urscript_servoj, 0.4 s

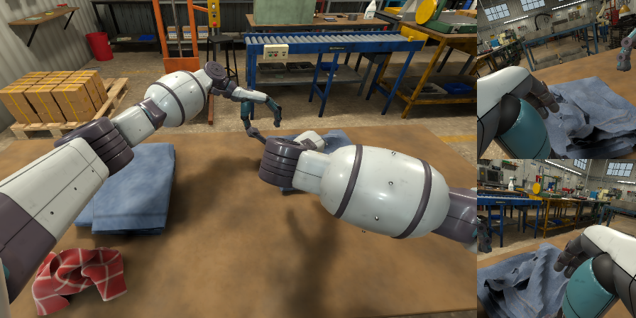R joints 101 21 -90 110 14 -100 124, 758 86 147, 48 19 -86, 77 -56 30, 75, tips 21 10 153, 30 106 155, 6 106 155. L joints 92 37 -54 53 117 -71 -51, 903 238 128, -12 -43 -90, -54 79 -30, 75, tips 21 -10 153, 30 -106 154, 5 -106 154. Torso joints 433. Base. Head 24 41. Camera 214 33 594, 69 31 -66, 41 -91 0
servoj([1.7620, 0.3642, -1.5621, 1.9208, 0.2487, -1.7477, 2.1663]) # right
rq_move(94) # right
set_thumb([0.021, 0.010, 0.153]) # right
set_index([0.030, 0.106, 0.155]) # right
set_middle([0.006, 0.106, 0.155]) # right
servoj([1.6091, 0.6396, -0.9472, 0.9252, 2.0352, -1.2347, -0.8947]) # left
rq_move(94) # left
set_thumb([0.021, -0.010, 0.153]) # left
set_index([0.030, -0.106, 0.154]) # left
set_middle([0.005, -0.106, 0.154]) # left
set_torso([0.433])
set_base([0.000, 0.000, 0.0000])
set_head([0.4191, 0.7203])

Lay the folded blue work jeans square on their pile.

servoj([1.7313, 0.1819, -1.5898, 1.6732, 0.2022, -1.8481, 2.2447]) # right
servoj([1.6123, 0.5511, -0.9333, 0.7910, 2.0616, -1.3136, -1.0629]) # left
rq_move(93) # left
set_base([0.000, 0.000, 0.0001])
